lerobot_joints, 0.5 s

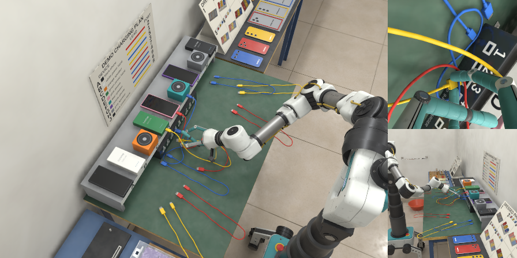R joints 35 43 -76 107 -9 -62 83, 643 -152 37, 79 1 -61, 61 1 79, 39, tips 0 53 154, 11 -4 199, -9 8 200. Torso joints 434. Base. Camera 223 572 1385, 25 -49 -83, -90 -44 -1
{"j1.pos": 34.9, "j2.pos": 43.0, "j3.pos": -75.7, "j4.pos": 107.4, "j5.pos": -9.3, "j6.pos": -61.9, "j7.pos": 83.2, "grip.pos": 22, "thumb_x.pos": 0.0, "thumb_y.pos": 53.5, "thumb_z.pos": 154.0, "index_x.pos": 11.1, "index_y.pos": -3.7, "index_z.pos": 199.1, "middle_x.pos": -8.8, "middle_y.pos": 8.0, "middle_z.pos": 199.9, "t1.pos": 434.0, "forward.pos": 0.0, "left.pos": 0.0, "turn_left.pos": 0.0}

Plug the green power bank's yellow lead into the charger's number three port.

{"j1.pos": 39.5, "j2.pos": 45.0, "j3.pos": -74.9, "j4.pos": 114.5, "j5.pos": 9.8, "j6.pos": -70.1, "j7.pos": 75.4, "grip.pos": 14, "thumb_x.pos": 0.0, "thumb_y.pos": 53.5, "thumb_z.pos": 154.0, "index_x.pos": -1.2, "index_y.pos": -1.9, "index_z.pos": 195.6, "middle_x.pos": 3.3, "middle_y.pos": 1.3, "middle_z.pos": 195.3, "t1.pos": 434.0, "forward.pos": 0.1, "left.pos": -0.1, "turn_left.pos": 0.0}
